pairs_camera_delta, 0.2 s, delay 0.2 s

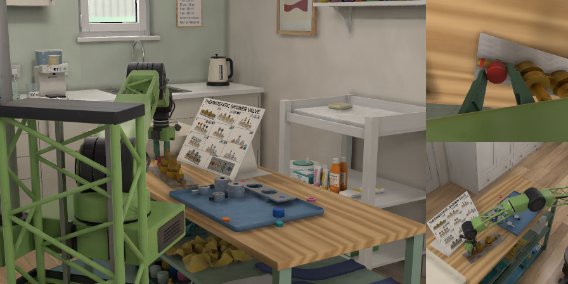R -209 75 2567, 1 98 20, 79 12 -61, 42. Base. Camera 628, 0 -98 -20

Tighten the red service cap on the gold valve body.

position x=+0 y=+0 z=+0 rotation rx=-0.1 ry=-37.3 rz=-7.6 | base forward=+0 left=+0 turn_left=+0.0
